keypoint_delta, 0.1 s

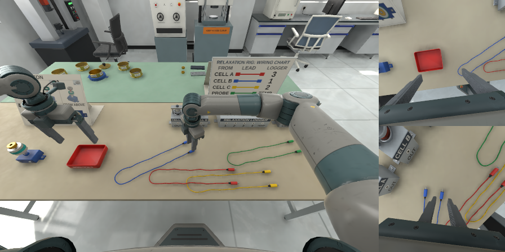R 12 597 395, 0 100 0, 48 0 -88, 36. L -447 463 330, 0 100 0, 100 0 0, 128. Base. Head 0 49. Camera 1490, 0 75 66, 100 0 0

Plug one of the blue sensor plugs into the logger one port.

R499535500 L500500500 B500500500
